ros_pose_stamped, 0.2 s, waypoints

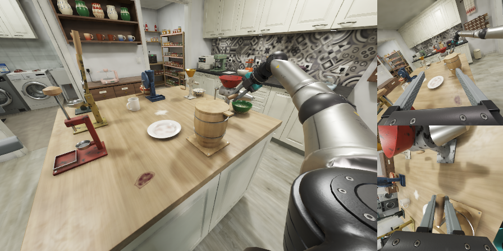R 440 -625 1123, 64 0 -77, -77 0 -64, 19. L 362 68 1252, 29 -96 -7, -92 -25 -31, 80. Camera 80 -54 1346, 67 -52 -53, -61 -79 0
right_pose: {position: {x: 0.4397, y: -0.6251, z: 1.1232}, orientation: {x: -0.666, y: 0.665, z: -0.239, w: 0.242}}
right_gripper: {position: 0.0191}
left_pose: {position: {x: 0.3623, y: 0.0682, z: 1.2521}, orientation: {x: 0.510, y: -0.524, z: 0.605, w: 0.316}}
left_gripper: {position: 0.0800}

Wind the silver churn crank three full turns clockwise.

right_pose: {position: {x: 0.4453, y: -0.6245, z: 1.1221}, orientation: {x: -0.664, y: 0.663, z: -0.242, w: 0.245}}
right_gripper: {position: 0.0142}
left_pose: {position: {x: 0.3629, y: 0.0677, z: 1.2520}, orientation: {x: 0.510, y: -0.524, z: 0.605, w: 0.316}}
